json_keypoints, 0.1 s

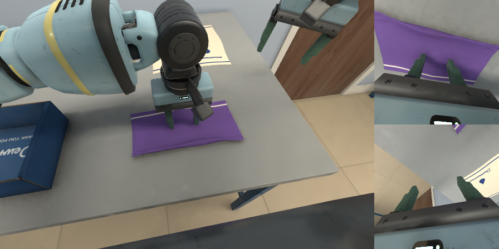R 543 -291 132, 18 0 -98, 50 86 9, 91. L 464 -45 25, -1 -1 -100, -1 100 -1, 50. Base. Head -10 56. Camera 229 -12 364, 55 -10 -83, -17 -98 0
{"right": {"points": [521.0, -291.5, 249.7, 515.0, -339.4, 126.6, 570.2, -243.5, 136.7]}, "left": {"points": [465.5, -43.8, 145.0, 463.7, -10.2, 24.6, 464.4, -80.3, 25.5]}, "base": [0.0, 0.0, 0.000], "head": [-0.175, 0.979]}

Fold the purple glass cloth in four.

{"right": {"points": [521.1, -291.5, 249.4, 515.0, -339.4, 126.3, 570.2, -243.5, 136.4]}, "left": {"points": [465.5, -43.7, 138.2, 463.8, -10.3, 17.8, 464.5, -80.4, 18.7]}, "base": [-0.1, 0.2, 0.000]}
